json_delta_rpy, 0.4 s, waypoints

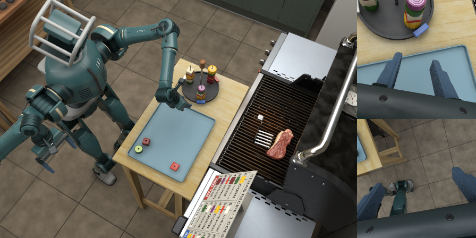R 303 -361 285, 29 -1 -96, 0 -100 1, 110. L 497 205 107, 18 55 -82, 95 -31 0, 47. Base. Camera 943 -515 1453, -27 40 -87, 83 56 0

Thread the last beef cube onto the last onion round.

{"right": {"position": {"x": 0.1, "y": -0.2, "z": 0.1}}, "left": {"position": {"x": -23.6, "y": -120.1, "z": -21.9}, "rotation": {"roll": -0.4, "pitch": 0.1, "yaw": -28.3}}}
